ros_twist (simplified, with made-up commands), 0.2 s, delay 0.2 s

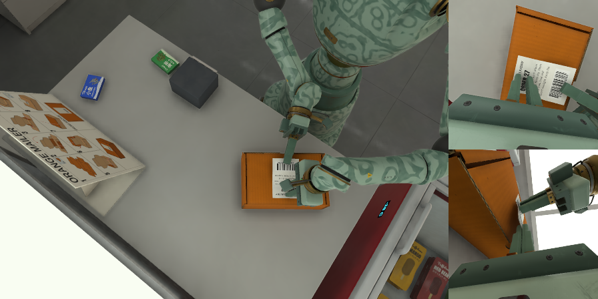R 493 250 95, 75 64 -15, 8 14 99, 0. L 538 325 92, 24 -15 -96, -55 -83 0, 12. Base. Camera 794 365 970, -18 -26 -95, -84 54 1

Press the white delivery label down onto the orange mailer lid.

right_twist: {linear: {x: -0.006, y: -0.005, z: 0.027}, angular: {x: 0.00, y: 0.00, z: 0.04}}
right_gripper: {position: 0.013}
left_twist: {linear: {x: 0.000, y: 0.000, z: 0.000}, angular: {x: 0.00, y: 0.00, z: 0.00}}
left_gripper: {position: 0.012}
cmd_vel: {linear: {x: 0.000, y: 0.000}, angular: {z: 0.00}}
